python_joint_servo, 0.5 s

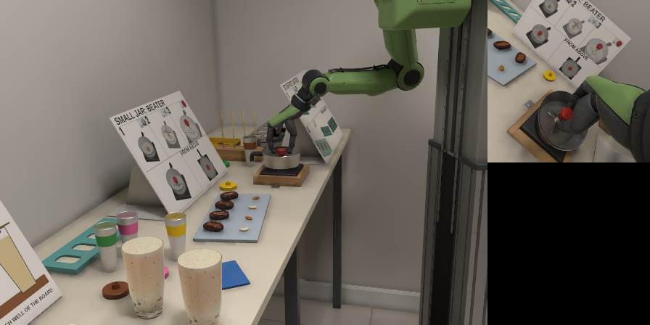R joints -25 17 119 -59 26, 350 -246 93, 0 0 -100, 97 -24 0, 19, tips 16 23 125, 15 69 126, 6 44 73, -10 41 65. Torso joints 905. Base. Camera 621 1272 510, -10 -95 -28, -99 11 -5
arm.servo_j([-0.428, 0.292, 2.075, -1.032, 0.452])
arm.gripper.move(0.019)
arm.move_thumb(0.016, 0.023, 0.125)
arm.move_index(0.015, 0.069, 0.126)
arm.move_middle(0.006, 0.044, 0.073)
arm.move_ring(-0.010, 0.041, 0.065)
torso.move(0.905)
base.move(0.000, 0.000, 0.000)

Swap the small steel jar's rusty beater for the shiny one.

arm.servo_j([-0.427, 0.292, 2.076, -1.033, 0.452])
arm.gripper.move(0.004)
arm.move_thumb(-0.001, 0.034, 0.124)
arm.move_index(0.032, 0.058, 0.125)
arm.move_ring(-0.010, 0.041, 0.064)
